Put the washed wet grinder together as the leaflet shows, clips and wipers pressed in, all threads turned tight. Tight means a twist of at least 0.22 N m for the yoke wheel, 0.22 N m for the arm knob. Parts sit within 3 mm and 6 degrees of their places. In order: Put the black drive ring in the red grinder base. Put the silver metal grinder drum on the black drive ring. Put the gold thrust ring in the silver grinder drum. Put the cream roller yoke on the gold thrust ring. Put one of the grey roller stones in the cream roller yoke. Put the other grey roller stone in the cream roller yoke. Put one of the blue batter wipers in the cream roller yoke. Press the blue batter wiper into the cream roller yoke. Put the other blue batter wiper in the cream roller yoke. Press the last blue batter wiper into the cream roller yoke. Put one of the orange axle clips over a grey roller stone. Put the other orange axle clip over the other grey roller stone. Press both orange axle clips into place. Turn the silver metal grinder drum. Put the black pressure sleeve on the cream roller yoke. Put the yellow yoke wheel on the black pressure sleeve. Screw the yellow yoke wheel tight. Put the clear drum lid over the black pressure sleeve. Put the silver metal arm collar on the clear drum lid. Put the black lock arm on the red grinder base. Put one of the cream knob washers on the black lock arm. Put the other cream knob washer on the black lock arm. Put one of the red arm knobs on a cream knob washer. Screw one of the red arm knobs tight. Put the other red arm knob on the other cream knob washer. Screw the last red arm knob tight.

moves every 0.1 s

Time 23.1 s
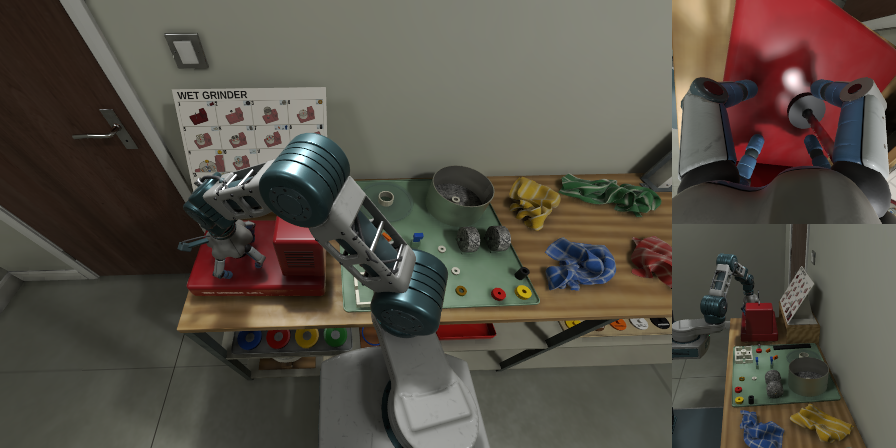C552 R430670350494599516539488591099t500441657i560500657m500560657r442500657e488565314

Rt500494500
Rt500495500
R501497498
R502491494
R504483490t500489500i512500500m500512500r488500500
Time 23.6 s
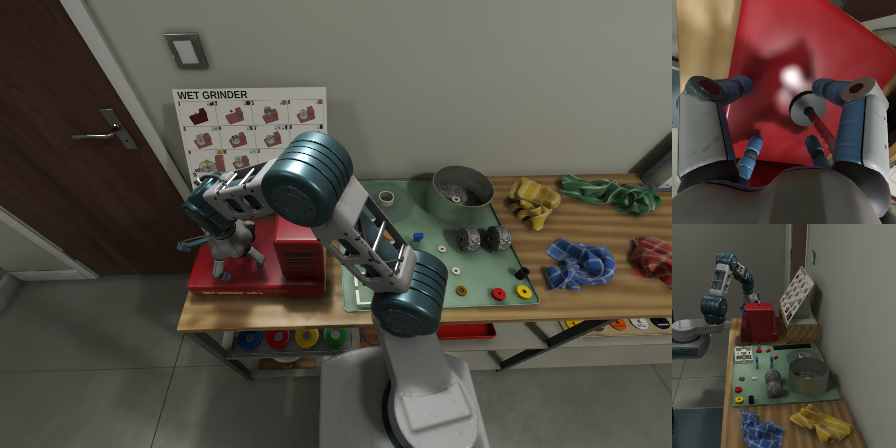C552 R431668348494599516539488591106t500436657i561500657m500561657r440500657e489564313

R506477486t500481500i522500500m500522500r477500500
R506476488500501500500t500484500r480500500
R505478493
R503476499
R504468502
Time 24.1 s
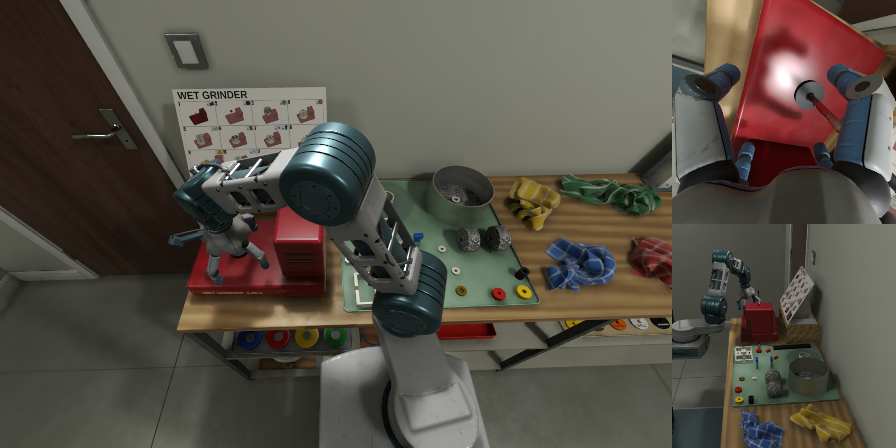C552 R434655345494599516540488591145t500418657i582500657m500582657r418500657e496558309

R506456503500501500500
R507446503500502500500
R508443503
R508446504499502500500
R511455505499503500500
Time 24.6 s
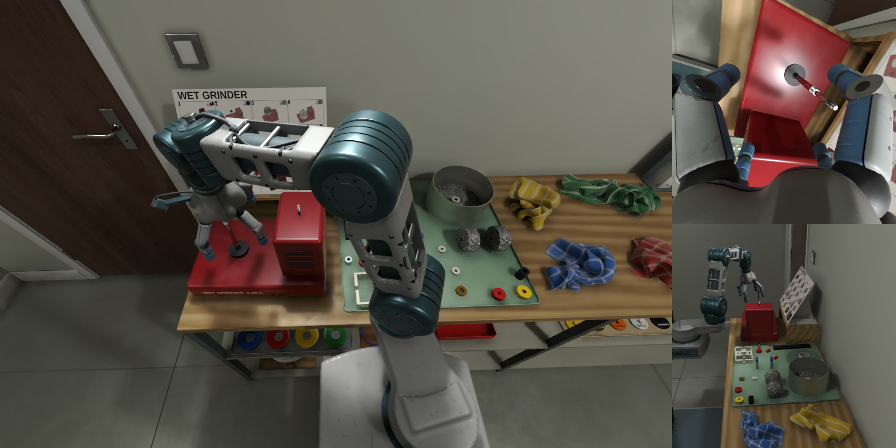C552 R438628347493599515543489590146t500418657i582500657m500582657r418500657e505553306

R514467506500503500500
R520478508500504500500
R529486512500507500500
R540491518499509500500
R550494522499511501500
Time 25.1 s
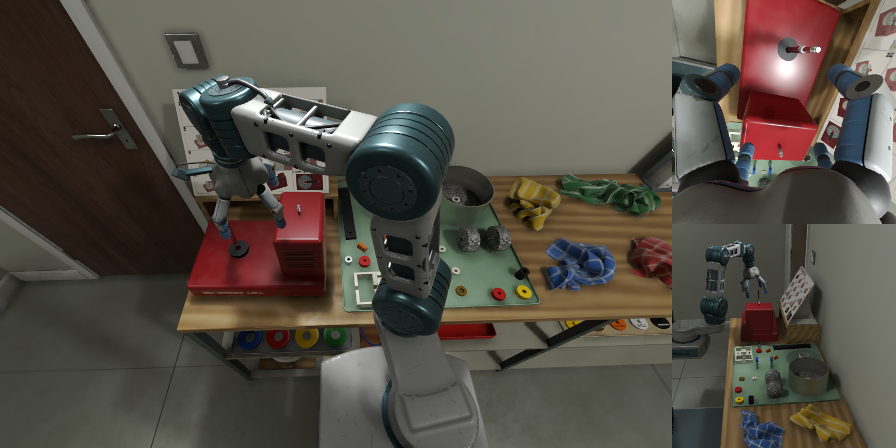C552 R453619353494599516553490584146t500418657i582500657m500582657r418500657e515550305

R557496524499513502500
R560497525499514502500
R561497525499515502500e539498499
R560497526499515502500
R561500526499515502500
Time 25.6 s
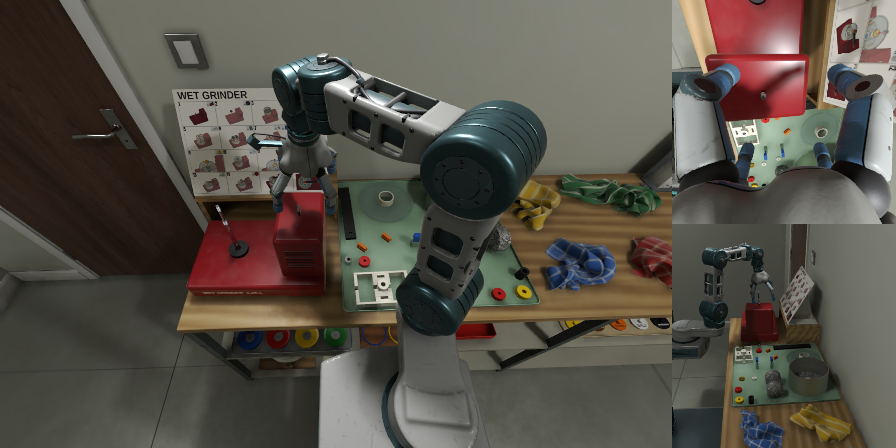C552 R484617366493598516573494568146t500418657i582500657m500582657r418500657e535548303

R560504525498515502500
R558510524499515502500
R558516525499515502500
R557520524499514502500
R557522524499513502500
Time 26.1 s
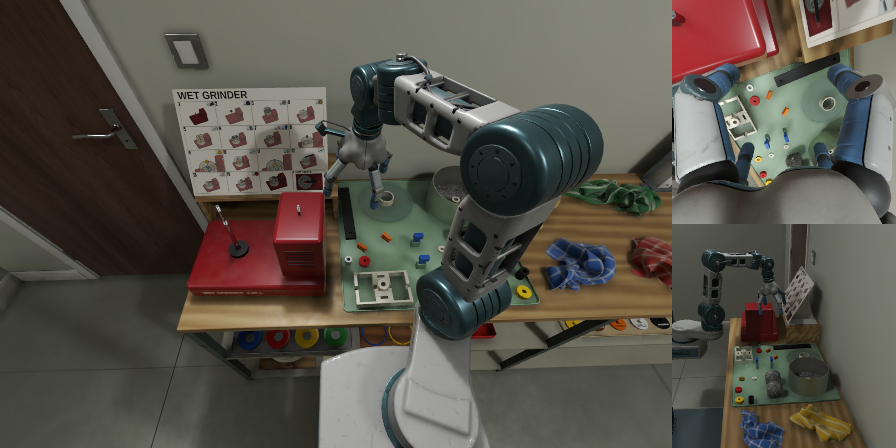C552 R514625378494599515588498547146t500418657i582500657m500582657r418500657e547548303

R557522524499513502500
R558522524497513501500
R557522525497512500500
R557522525497511500500
R557522524497510500500
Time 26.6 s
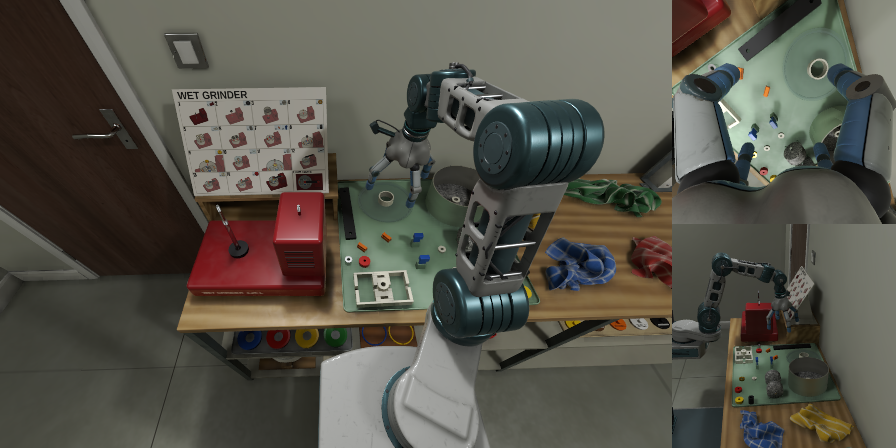C552 R545636391495599511596502526146t500418657i582500657m500582657r418500657e555551313

R557521524497510499500
R557522525497509499500
R556522525497509499500
R557522524497509499500e525524531
R557522524497508498500
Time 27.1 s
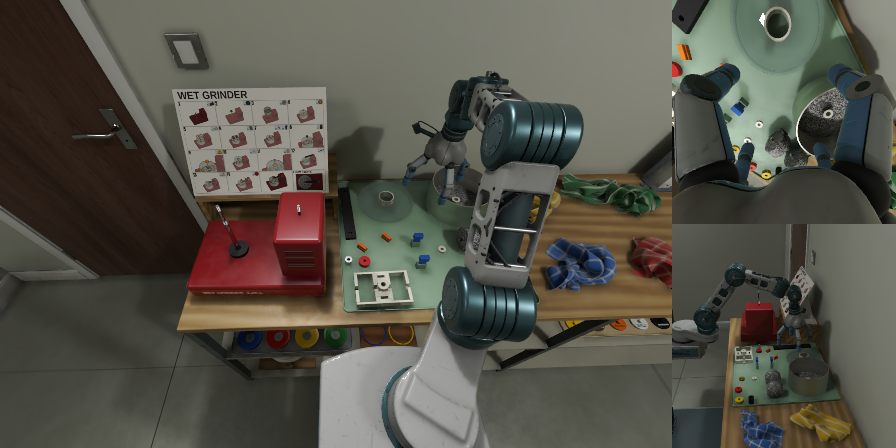C552 R575648403497600505599502510146t500418657i582500657m500582657r418500657e565560330

R556522524498507498500
R554522525498507498500
R550520523498506499500
R544517520498505499500
R533513515499504498500
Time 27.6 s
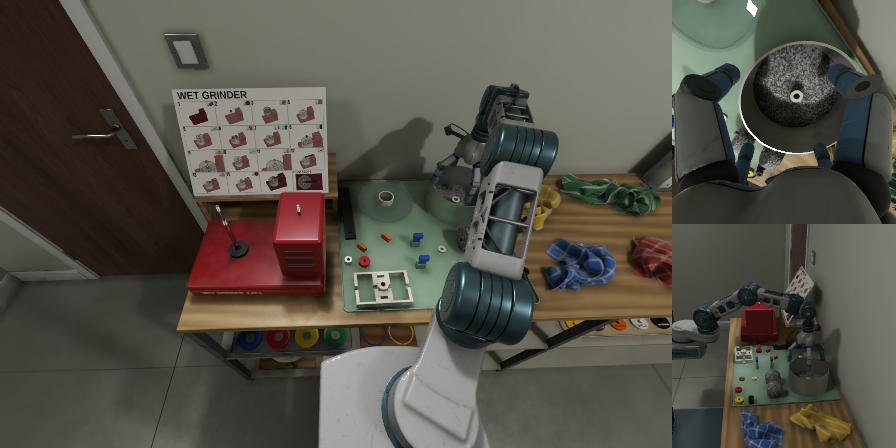C552 R601658414499600500600501499146t500418657i582500657m500582657r418500657e578580345

R521508511
R511504507501501499500
R505502504
hold
hold
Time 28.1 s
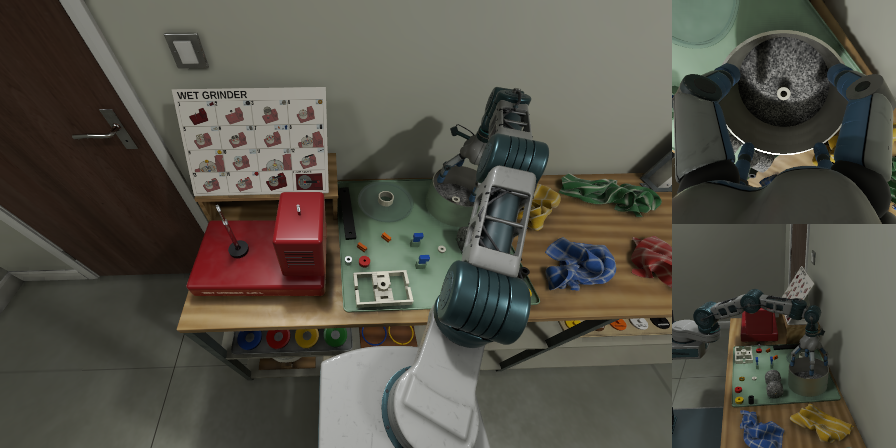C552 R606660416500600500600500497146t500418657i582500657m500582657r418500657e580588349

R500499500
hold
hold
hold
R499507500
R499515501
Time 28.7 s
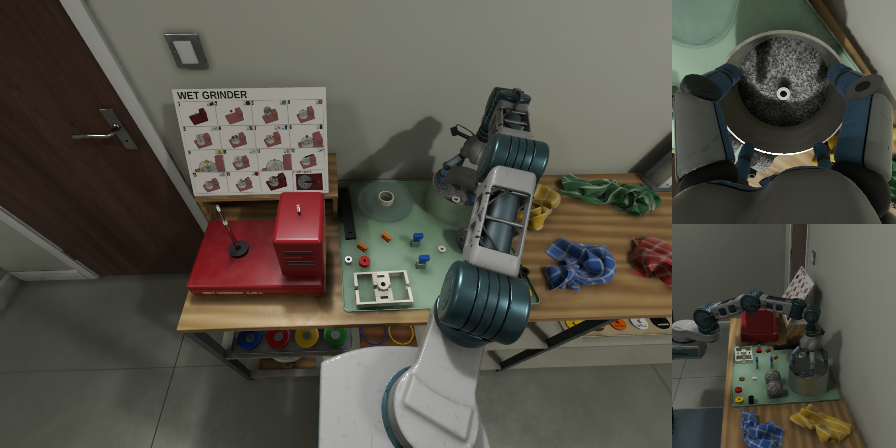C552 R606661416500600500600500497146t500418657i582500657m500582657r418500657e580587349

R499519501
R499518500
R500514500
R500511500t500495500i506500500m500506500r494500500
R500507500t500484497i518500496m500518496r482500496
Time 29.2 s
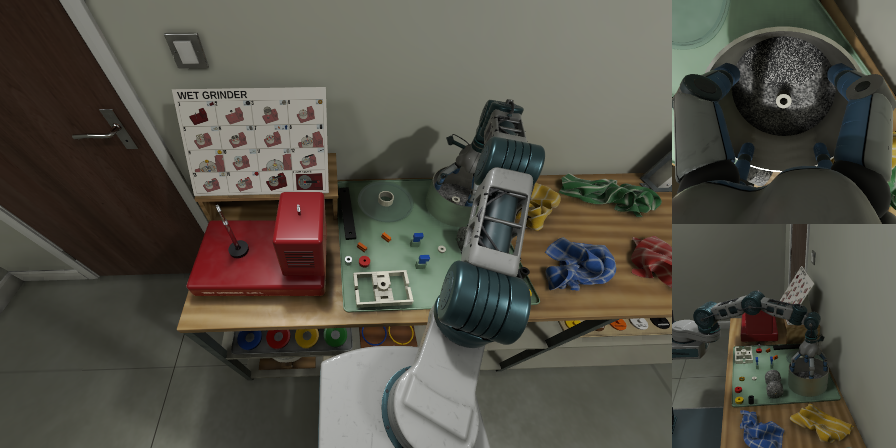C552 R605669416500600500600500497149t500416657i584500657m500584657r416500657e580590350

Rt500472488i528500488m500528488r472500488
Rt500467482i536500480m500534481r466500481
Rt500462477i541500474m500540475r460500475
Rt500457472i547500469m500546470r455500470
Rt500452466i551500463m500550464r450500464
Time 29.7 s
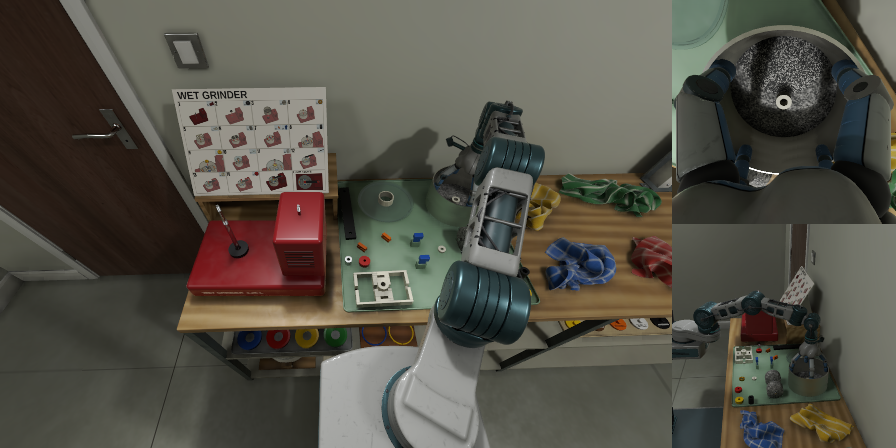C552 R605670416500600500600500497158t500412657i588500658m500588658r411500658e580590350

Rt500448460i556500456m500555457r446500457
Rt500445455i559500448m500558449r442500449
Rt500445455i562500442m500561443r439500443
Ri563500439m500563439r438500439
hold
Ri563500439
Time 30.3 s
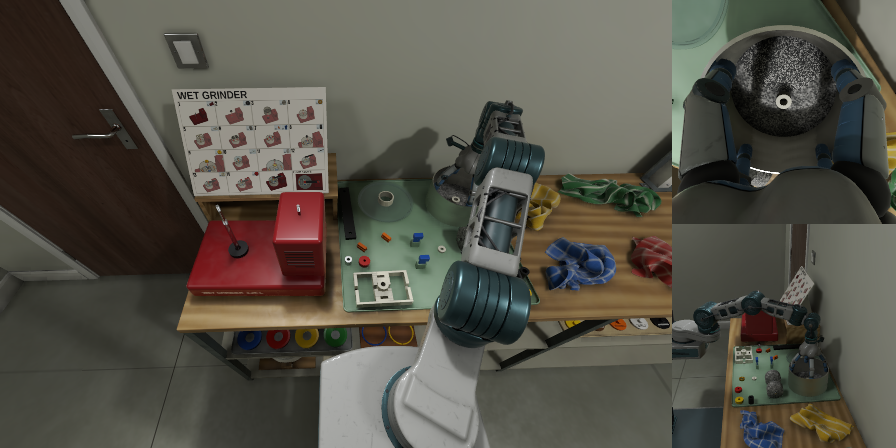C552 R606669416500600500600500497158t500411659i588500659m500588659r411500659e580590350

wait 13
R497494499
R494486498
R486475496500498500500
R479465494500497500500
R468463489500495500500
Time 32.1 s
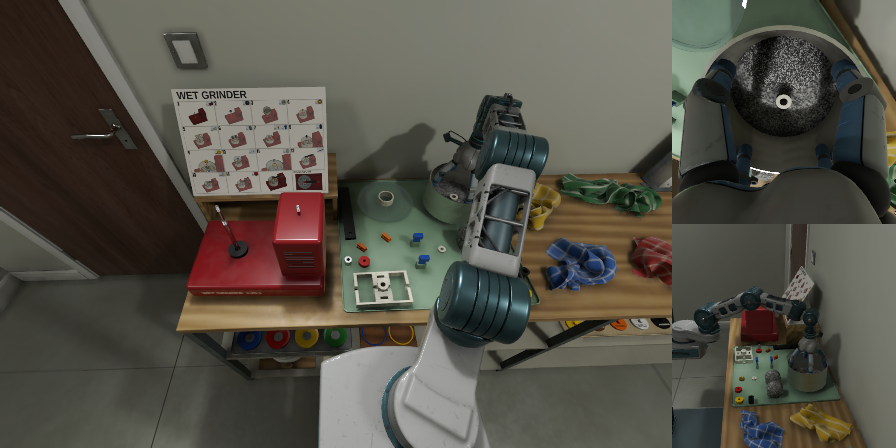C552 R600663414500600500600500500158t500411659i588500659m500588659r411500659e577583347

R460465486500495500500e482464481
R455465485500494500500
R455464484500493500500
R455465484500492500500
R454466484500492500500
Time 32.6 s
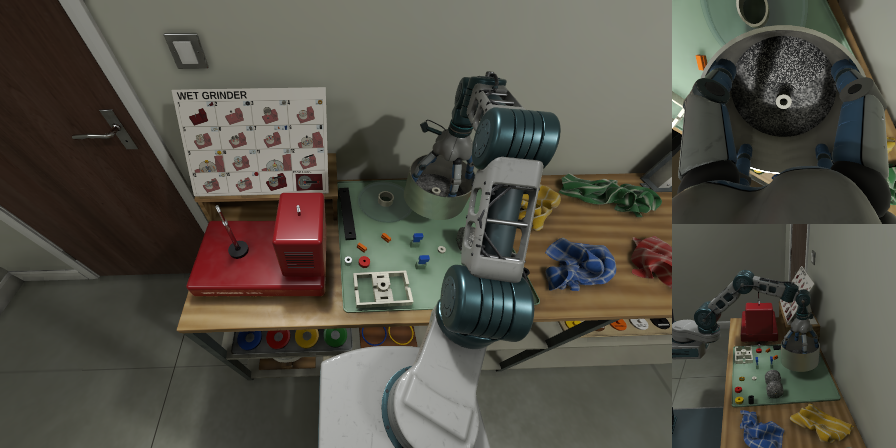C552 R578649407500600500599500511158t500411659i588500659m500588659r411500659e566567337

R454466484500492500500
R455466484500492500500
R454465485500492501500
R455466485500492501500
R455466485500491500500
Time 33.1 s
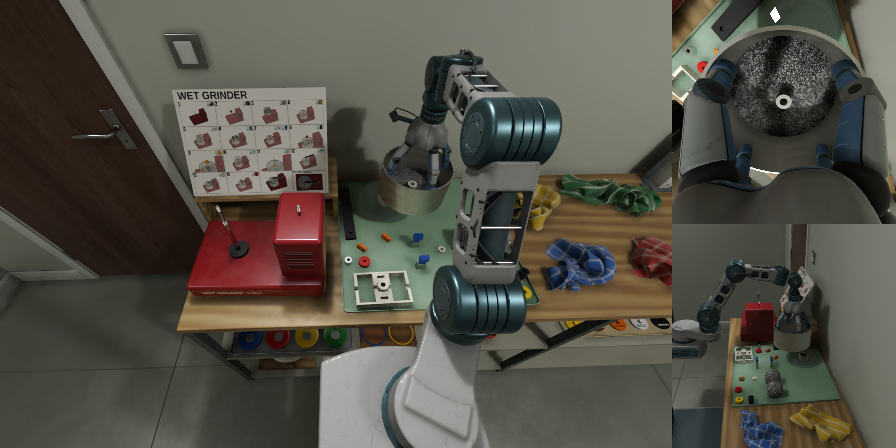C552 R554634400500600500597500525158t500411659i588500659m500588659r411500659e556558328

R455467484500491500500
R453466484500491500500
R454466484500491500500e484495489
R455466485500490500500
R456467485501490500500
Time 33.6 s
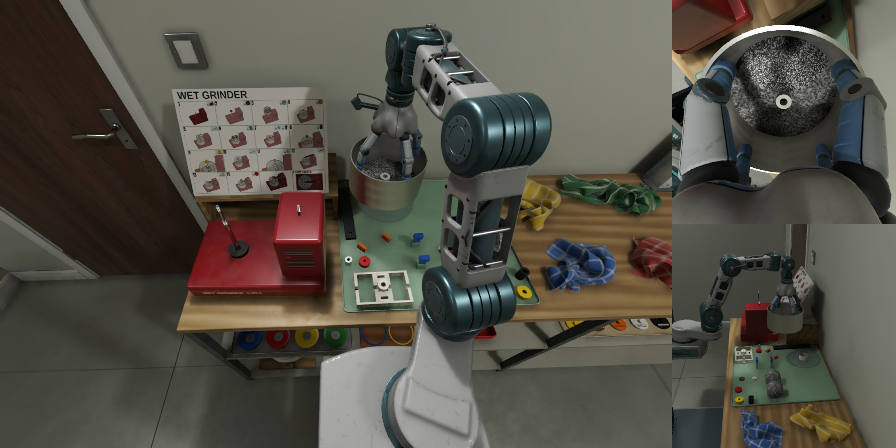C552 R531619392500600499591500541158t500411659i588500659m500588659r411500659e546554322

R454468485501490500500
R452470484500489500500
R452472483500489500500e474497495
R452475483500489500500e471496494
R451477483501489500500e472498496
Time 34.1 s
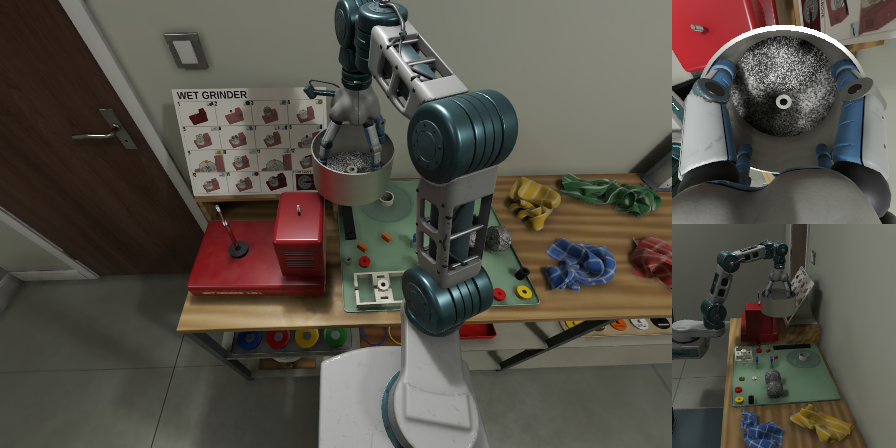C552 R506606384500600499582500558158t500411659i588500659m500588659r411500659e534552319

R450479483501489500500
R451483482500489500500
R449488482500488500500
R447492482500488500500
R448494482501488501500
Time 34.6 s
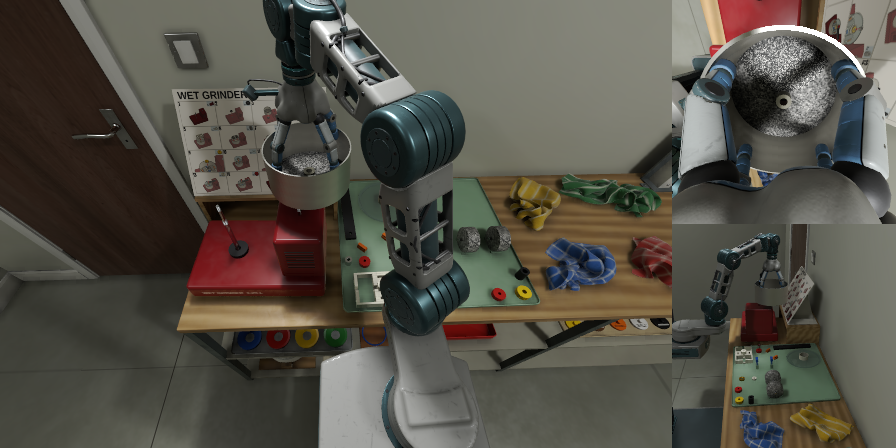C552 R479601376501600499568500573158t500411659i588500659m500588659r411500659e519553319

R449495481501488501500
R449495481500488500500
R448496482500489500500
R448498482500490500500
R449498482501490500500
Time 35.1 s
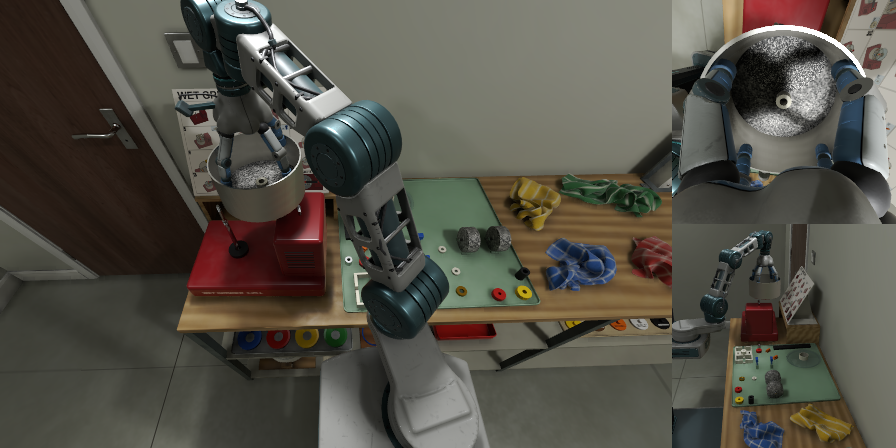C552 R452601367500600499552500586158t500411659i588500659m500588659r411500659e501557319

R450498482501490500500
R454498484501491501500
R461498485500492501500
R473496489500495501500
R483496493500497500500
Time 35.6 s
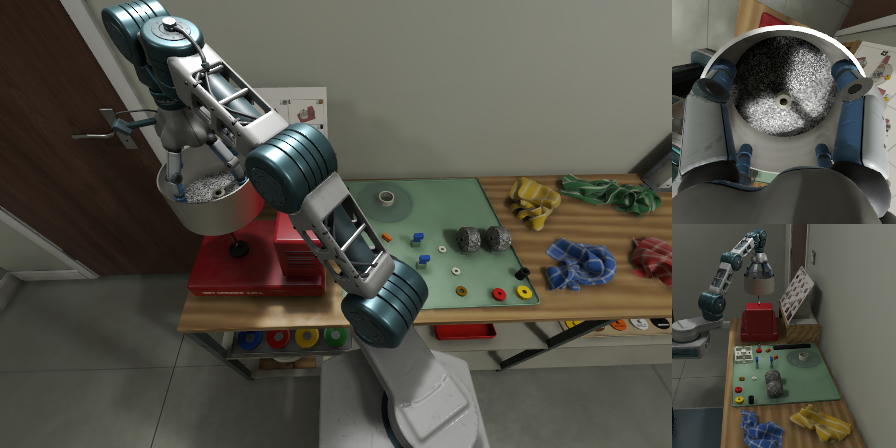C552 R429603360500600500538500592158t500411659i588500659m500588659r411500659e482565319

R493496496
R498495498501499501500
hold
hold
hold
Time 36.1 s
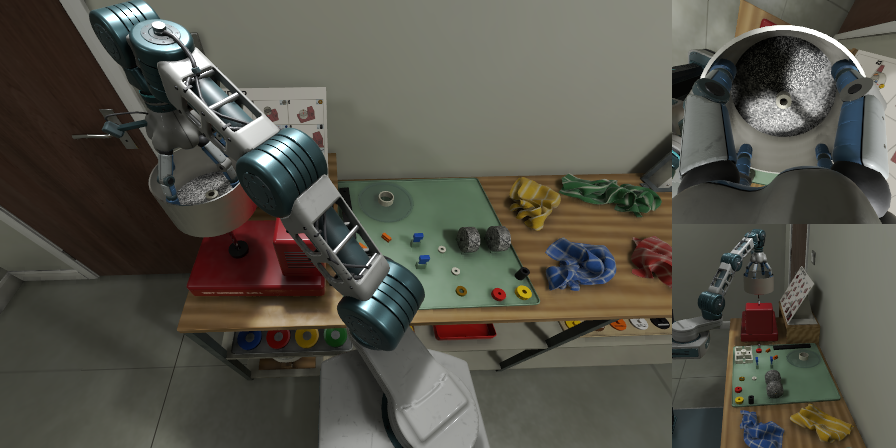C552 R427603359500600500537500593158t500411659i588500659m500588659r411500659e480567319

hold
R502495498
hold
hold
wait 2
R503494497
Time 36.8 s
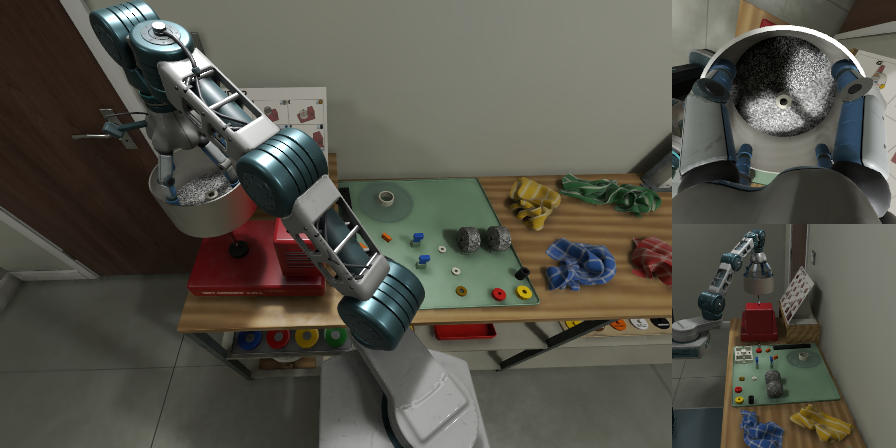C552 R427603359500600500537500593158t500411659i588500659m500588659r411500659e480566319

R504494497
R504499497
R503505498
R502513498
R502517498
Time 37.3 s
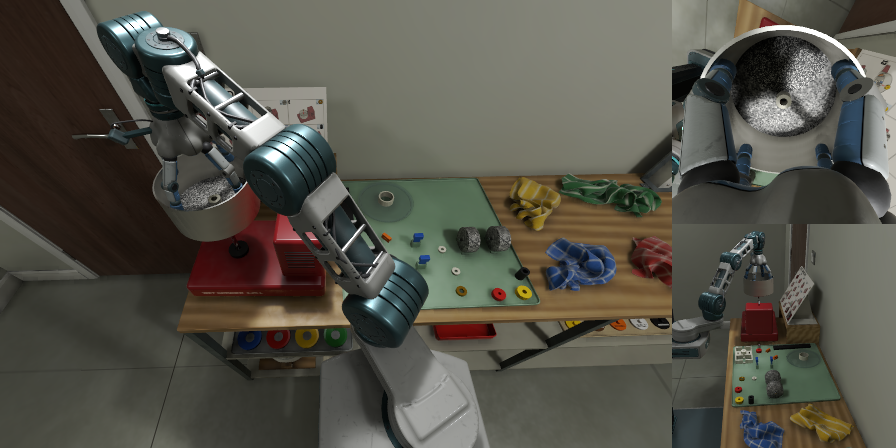C552 R427607358500600500537500593158t500411659i588500659m500588659r411500659e484564318

R502521498
R502522499
R502523499
R502522499
R501522498e499498498
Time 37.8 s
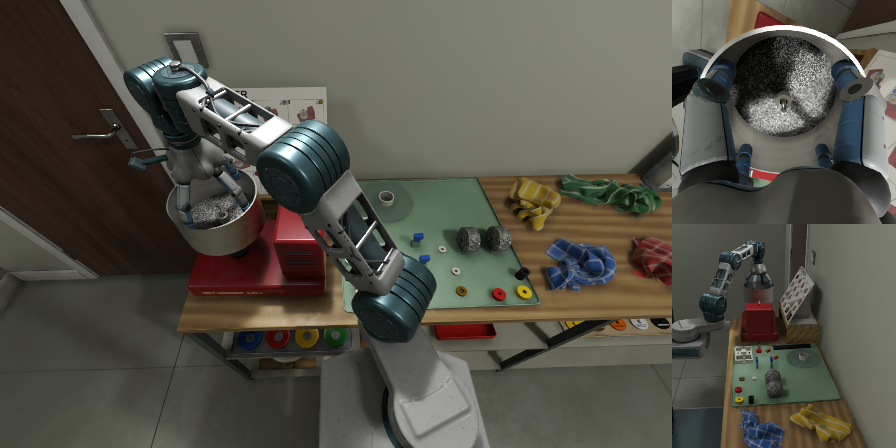C552 R427622358499600500537500593158t500411659i588500659m500588659r411500659e488563318

R501522499e498498498
R501522499
R502522499
R502523499
R501523499
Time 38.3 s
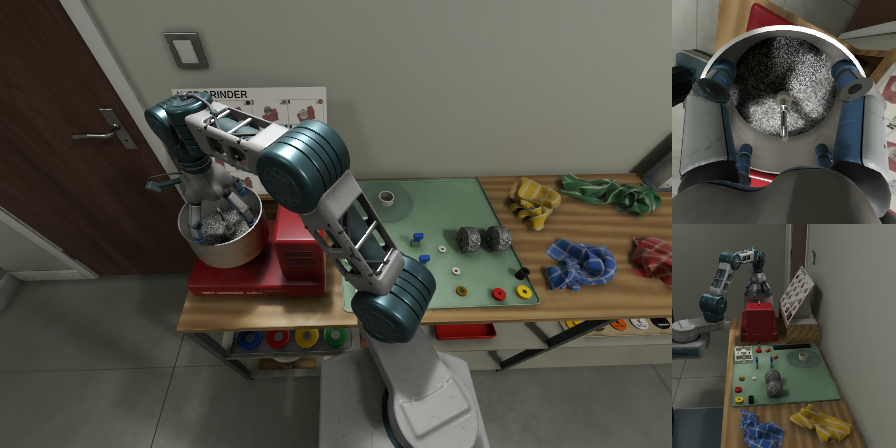C552 R427637358499600500537500593158t500411659i588500659m500588659r411500659e487563318

R501522499
R501519499
R501513499
R501507499
R501503499
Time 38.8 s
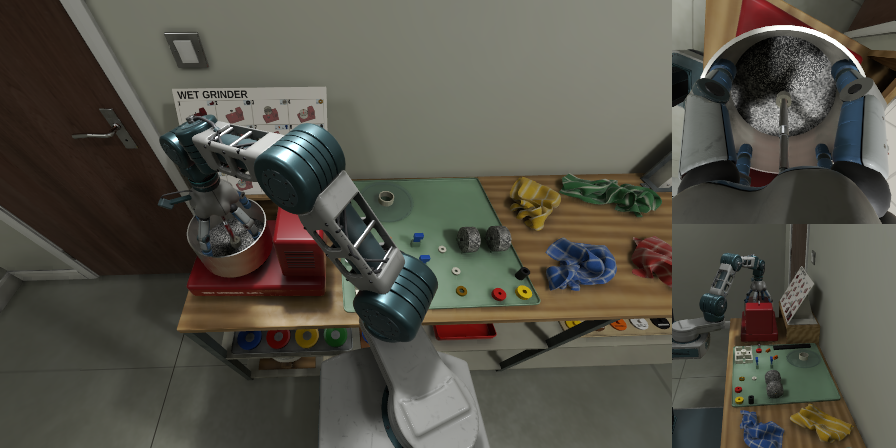C552 R427649358499600500537500593158t500411659i588500659m500588659r411500659e486565319

R502502499
hold
hold
hold
R501499499
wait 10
R501498499t500461475i542500472m500542472r458500471
R501497499t500501497i501500496m500500496r499500496
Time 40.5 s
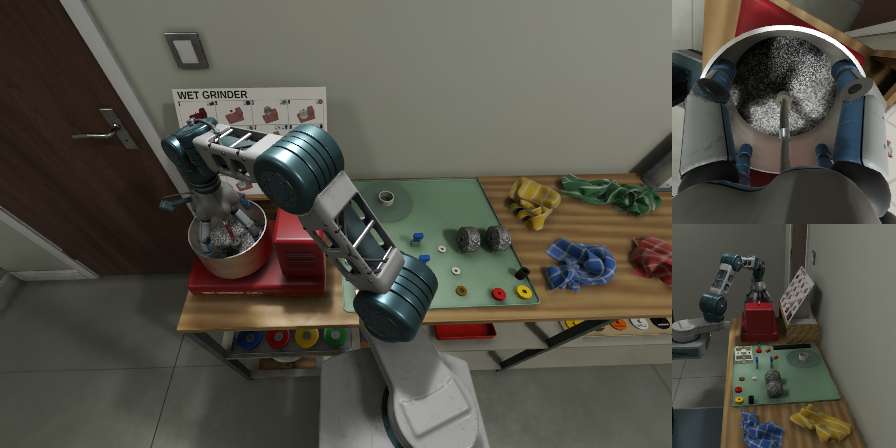C552 R427650358500600500537500593158t500411659i588500659m500588659r411500659e486566320

R501496499t500506498i494500498m500494498r506500498
R501493499t500509499i497500499m500497499r508500499
R501489500t500506500i493500501m500493501r507500501
R501483501t500503501i493500502m500493502r506500502
R501470500t500511502i479500503m500479503r518500503
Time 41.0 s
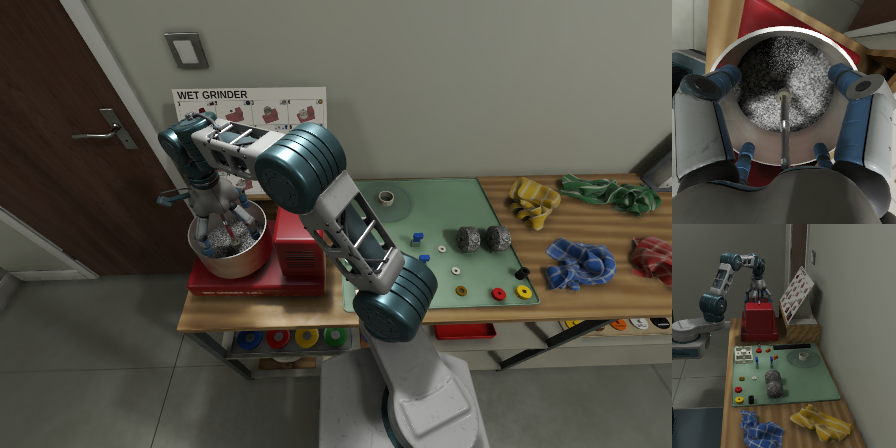C552 R427645358499600500537500593143t500419657i581500658m500581657r419500658e487564319

R503459499t500511500i490500500m500490500r511500500
R505451500500501499500t500509499i492500499m500492499r508500499
R507449501t500508498i494500498m500493498r506500498
R510456501t500511499i491500499m500490499r509500499
R513467501499502500500t500512500i489500500m500489500r511500500e510497503
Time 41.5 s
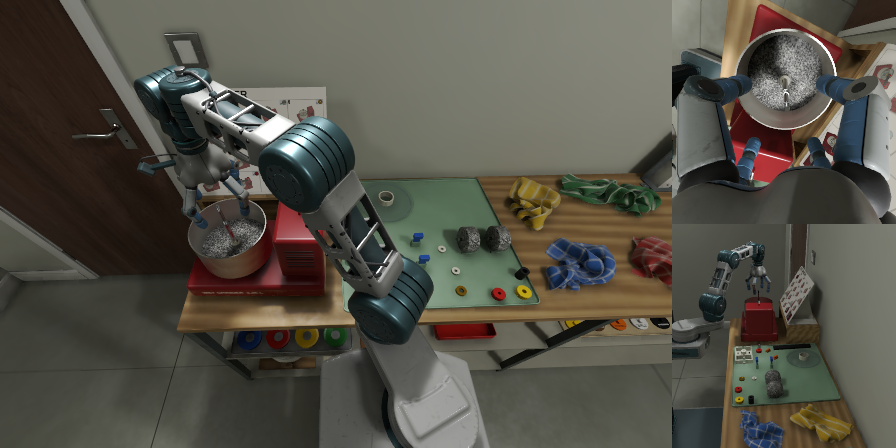C552 R430622359500600501537500593109t500436657i565500657m500564657r435500657e489560316

R520479502499504500500t500513501i488500500m500488500r512500500e518496505
R530488504499505500500t500512500i488500500m500488500r512500500e526493503
R541495503500506500500t500512500i488500500m500488500r512500500e539492503
R552499503500508500500t500512500i488500500m500488500r512500500e551495503
R562502504500510500500t500512500i488500500m500488500r512500500e559495501
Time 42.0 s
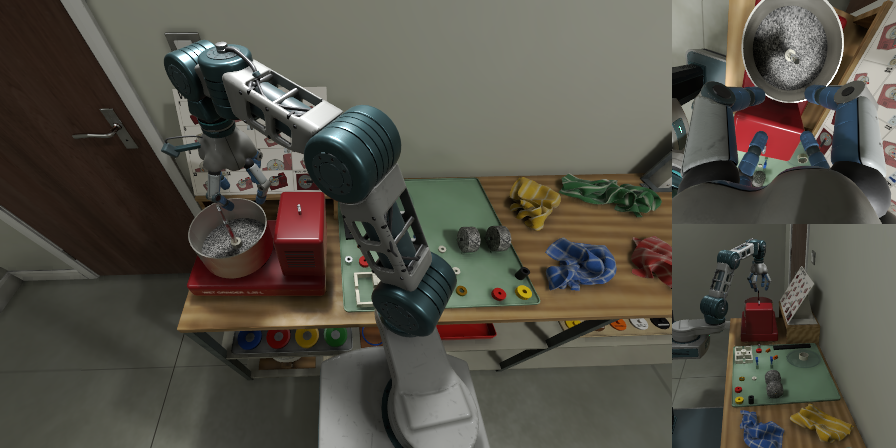C552 R448615360499600500546500589071t500456657i547500658m500547658r453500658e507557318

R566504502500511499500t500512500i487500500m500488500r513500500e560495496
R567504499499512499500t500505500i487500500m500488500r513500500e558494492
R566505498499513499500t500505500i494500500m500495500r506500500e555493486
R566508498500513500500i495500500m500495500r505500500
R565512496500513500500t500510497i487500495m500487495r513500495
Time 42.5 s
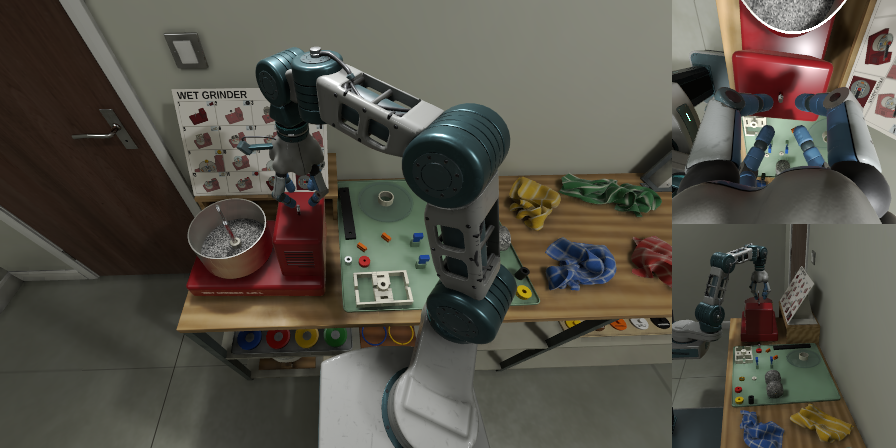C552 R482618360500600501565500576046t500468657i533500658m500533658r468500658e536554311

R564515494499514500500t500501500i498500500m500498500r502500500
R561517494499514500500t500499501m500501501
R554518493499511500500
R548518493499508499500
R547522492500503499500
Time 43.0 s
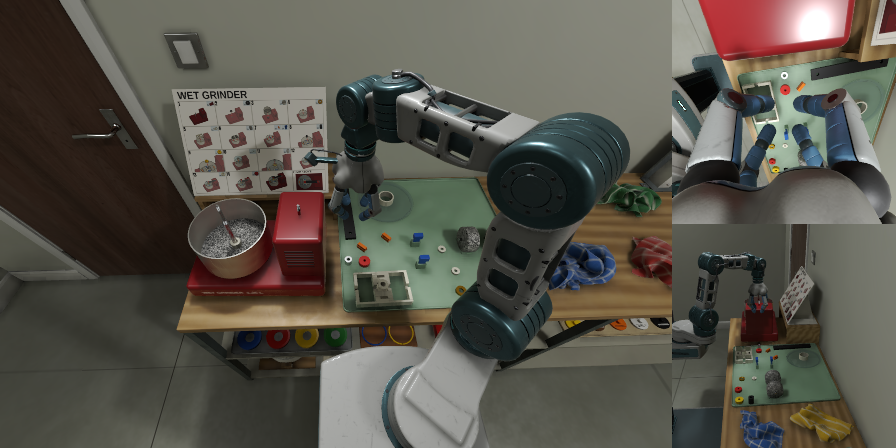C552 R512627356500600500579500561041t500470658i530500658m500530658r470500658e556550300

R550526491500499500500
R554529489500498500500
R556531488500498500500
R555532487
R556532485500499499500
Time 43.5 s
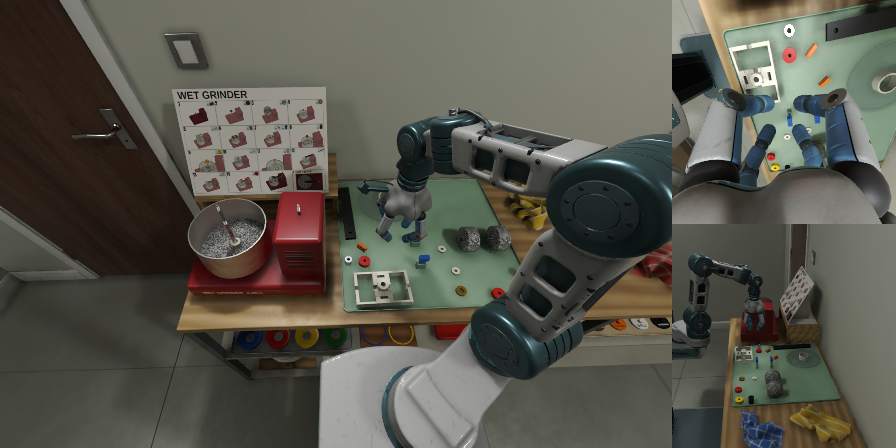C552 R539643350499600500578500563042t500470658i530500658m500530658r470500658e567549290

R556532484
R555532483
R555532482
R555532481
R553533480e516505498
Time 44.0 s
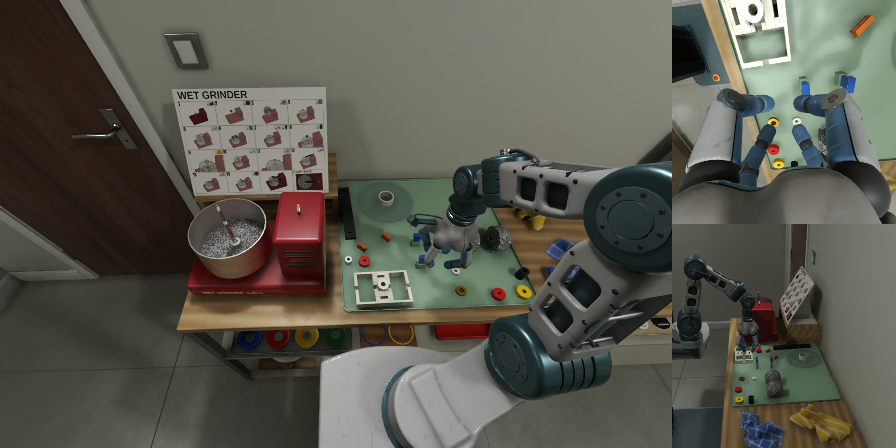C552 R568660341500600500577500563042t500470658i530500658m500530658r470500658e575549285

R550533480e518509500
R542531482e515508506
R532529486500499500500e513507510
R520523492500500500500
R513515495
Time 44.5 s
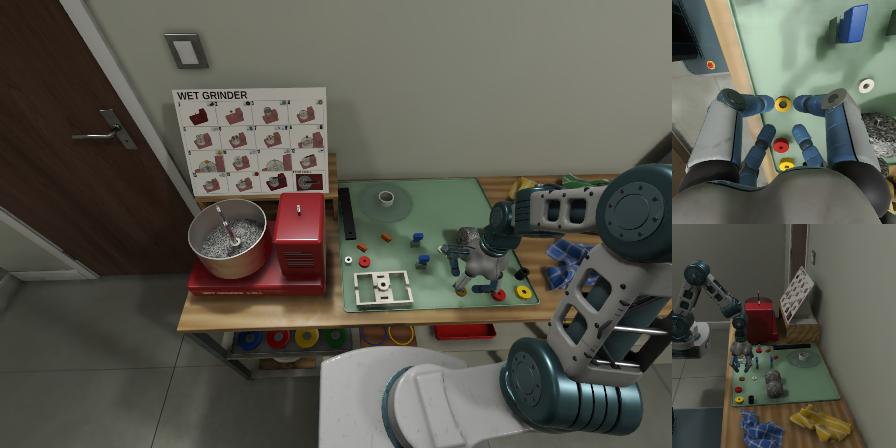C552 R588676332500600499577501564042t500470658i530500658m500530658r470500658e583554289

R506507497
R502503499
hold
R500500500500501500500
hold
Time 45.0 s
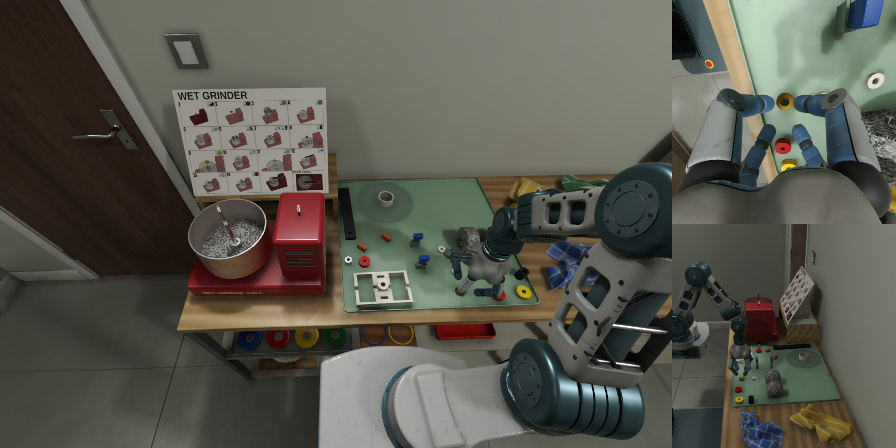C552 R589678332500600500578500563042t500470658i530500658m500530658r470500658e583555290

hold
hold
R499505501
R498511502
R498517501
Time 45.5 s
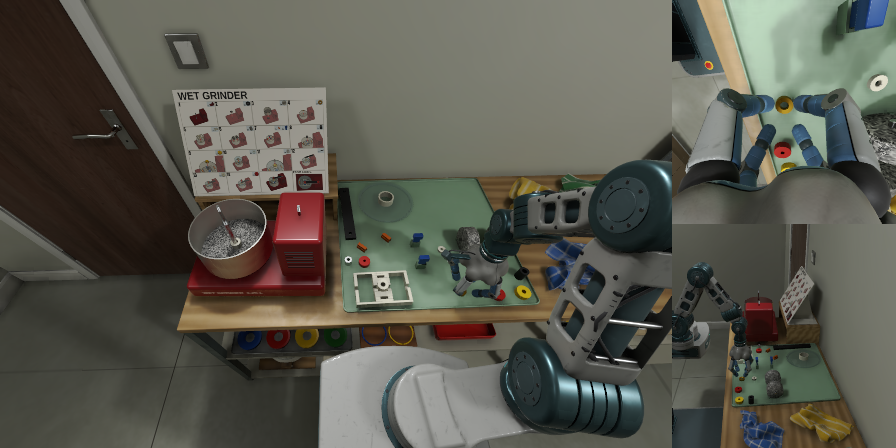C552 R589681332500600500578500563042t500470658i530500658m500530658r470500658e584556292

R499519501
R500516500
R500512500
R500509500
R500508500t500506500i495500500m500495500r505500500
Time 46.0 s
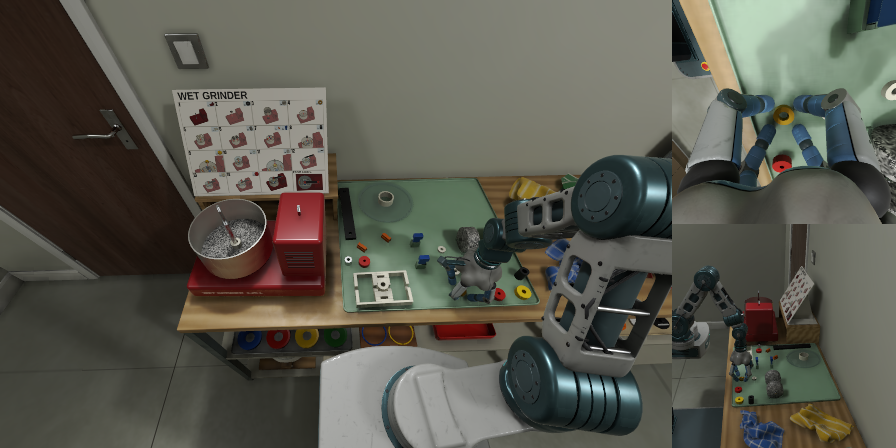C552 R589689332500600500578500563041t500470658i530500658m500530658r470500658e584559299

R500505500
Rt500506500i495500500m500495500r505500500
R500503500t500505500i495500500m500495500r505500500
Rt500501499i498500499m500498499r502500499
Rt500509496i486500494m500486494r514500494
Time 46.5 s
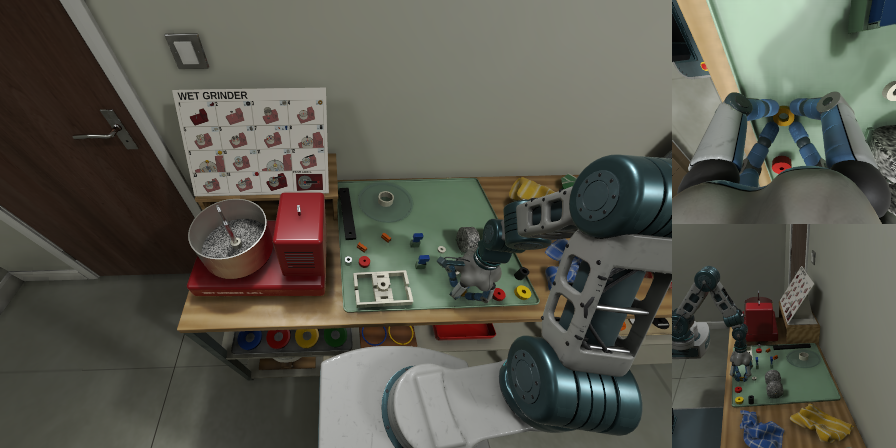C552 R589689333500600500578500563027t500478657i523500657m500523657r477500657e585560300

Rt500517491i474500486m500475486r526500486
Rt500522488i469500481m500469481r532500481
Rt500516492i476500487m500476486r525500486
Rt500509496i484500492m500484492r517500491
Rt500510495i483500490m500483491r518500490
Rt500511494i482500489m500482489r519500488
Ri481500488m500481488r520500487
Rt500512493i480500487m500480487
Rt500513493r522500486
